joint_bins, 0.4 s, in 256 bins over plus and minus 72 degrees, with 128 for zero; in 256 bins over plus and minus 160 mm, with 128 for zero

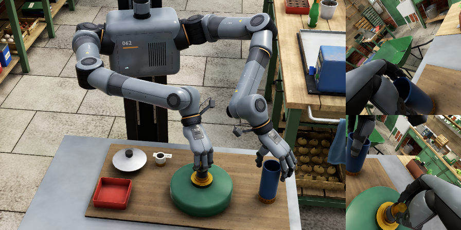R joints 92 20 -71 58 -116 66 -131, 649 141 154, 1 0 -100, 98 22 1, 18, tips 16 27 123, 25 62 125, 6 62 125, -13 55 121. L joints 101 69 -113 91 70 -62 95, 696 358 142, 0 0 -100, -71 -70 0, 72, tips 17 -2 124, 28 -91 125, 6 -91 125, -17 -91 121. Torso joints 599. Base. Camera 1660 -72 1143, -79 9 -61, 12 99 -1

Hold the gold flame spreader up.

131 130 130 128 131 131 126 7 128 133 127 128 126 127 128 127 128 128 128 128 129 129 129 129 129 127 127 181 128 123 128 128 131 128 128 129 127 128 130 128 128 128 128 128
